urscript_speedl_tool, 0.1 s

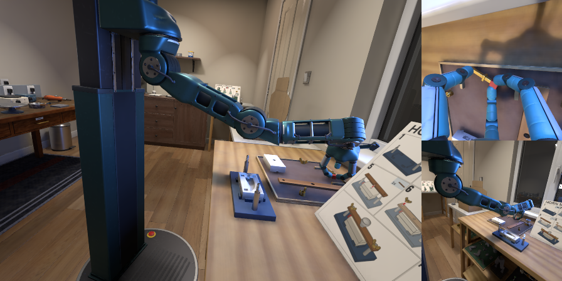R 478 279 656, 23 92 33, -52 40 -75, 34, tips 0 -46 153, 11 6 149, -14 8 151. Base. Camera 309, 3 29 96, 100 -9 0

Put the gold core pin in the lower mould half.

speedl(in_tool([0.001, -0.033, -0.073, 0.00, 0.00, 0.00]), a=5)
rq_move(223)
set_thumb([0.000, 0.000, 0.000])
set_index([0.000, 0.000, 0.000])
set_middle([0.000, 0.000, 0.000])
set_base([0.000, 0.000, 0.00])
